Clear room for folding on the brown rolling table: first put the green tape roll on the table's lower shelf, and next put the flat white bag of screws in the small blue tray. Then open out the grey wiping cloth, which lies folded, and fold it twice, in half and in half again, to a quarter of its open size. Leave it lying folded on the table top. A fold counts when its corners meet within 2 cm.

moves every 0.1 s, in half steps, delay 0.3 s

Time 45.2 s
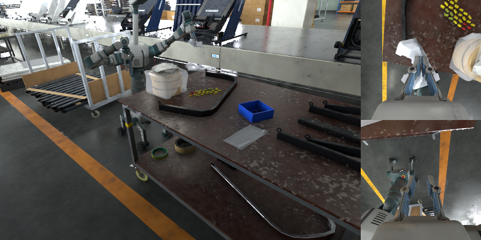C529 R385636712500600500425500434028e314617708 L522599763529593477438500421004e497588845

hold
hold
hold
hold
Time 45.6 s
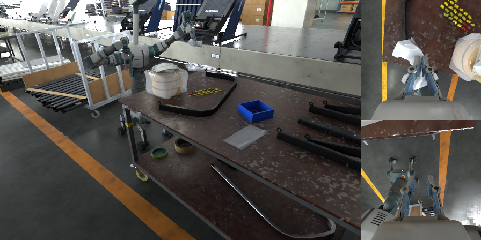C529 R385636712500600500425500434028e314617708 L522599763529593477438500421004e497589845

hold
hold
hold
hold
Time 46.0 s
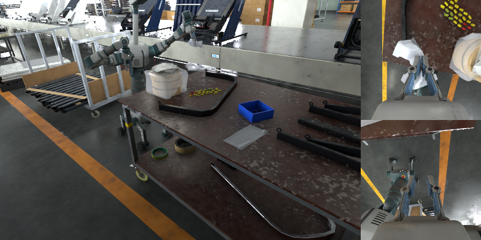C529 R385636712500600500425500434028e314617708 L522599763529593477438500421004e497589845

hold
hold
hold
hold
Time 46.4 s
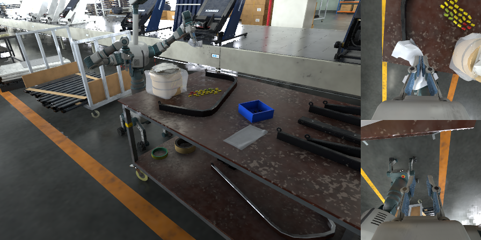C529 R385636712500600500425500434028e314617708 L522599763529593477438500421003e497589845

hold
B499496502
B499491505
B498485508
B497480510
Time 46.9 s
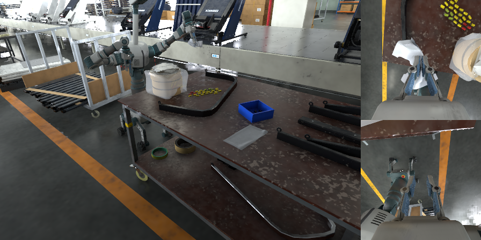C529 R385636712500600500425500434028e314617707 L522599763529593477438500421003e497588845

B496474513
L492494498 B496470516
B495465518
B494461520
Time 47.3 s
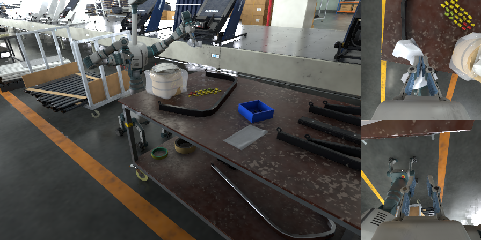C529 R384635710500600500427500432028e312617703 L519599764529593477440500420004e492588845

B494456523
B494452525
B493448527
B492444529
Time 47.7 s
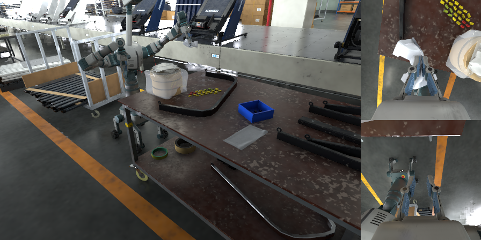C529 R377636700500600500431500428028e305618688 L509599763531593479445500417004e475588842

B492441531
B492438533
B492435534
B491432535
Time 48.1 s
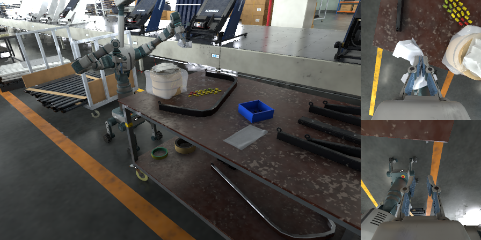C529 R370636690500600500437500423028e300618674 L498599761532593482451500413004e460588838

B491431536
B491429537
B491427537
B491426538
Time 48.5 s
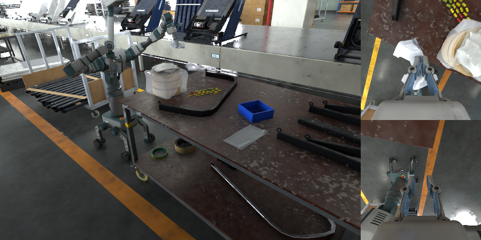C529 R363636673500600500445500417028e295617651 L482599758534593485460500408004e437588831

B491426539
B491426539
B491427538
B491428537
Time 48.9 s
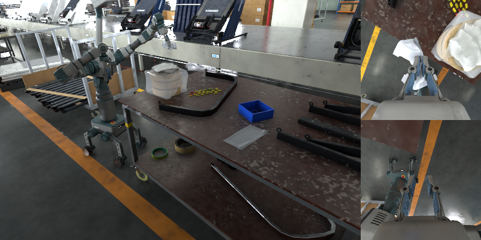C529 R355636652500600500456500410028e291617618 L463599751536593490472500404004e406589816

B491428537
B491429537
B492431536
B492434534
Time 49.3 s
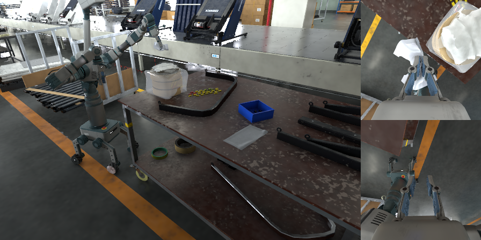C529 R351636632500600500467500406028e291617591 L446599743537593494484500401003e382589801

B492437533
B492440532
B492443530
B493446528
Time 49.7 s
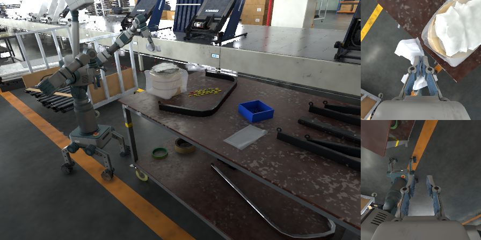C529 R349636616500600500476500403028e293617572 L434599735537593498493500400003e367589789

B493450526
B494454524
B494458522
B495462519
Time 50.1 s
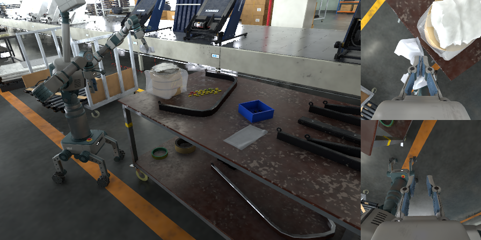C529 R349636600500600500485500401028e298617552 L422599727537593501502500400003e351589775

B495468517
B496473514
B497478511
B498483509
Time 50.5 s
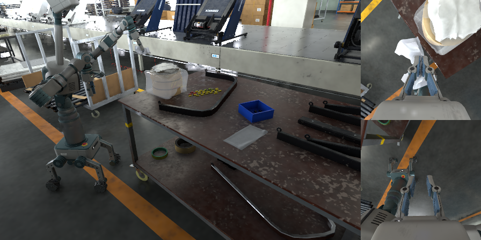C529 R350636587500600500492500400028e303617534 L414599718537593504510500400003e338589760

B498488507
B499493503
hold
B501497501
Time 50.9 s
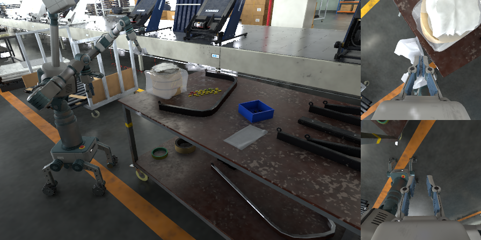C529 R351636582500600500495500400028e305617529 L410599715537593505513500401003e334589756

B503493503
B505488504
B507484505
B508479507
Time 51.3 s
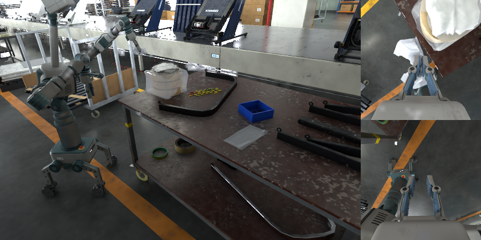C529 R352636581500600500496500400028e306617527 L410599715537593505513500401003e334589754

B510476508
B511473509
B513469510
B515465511
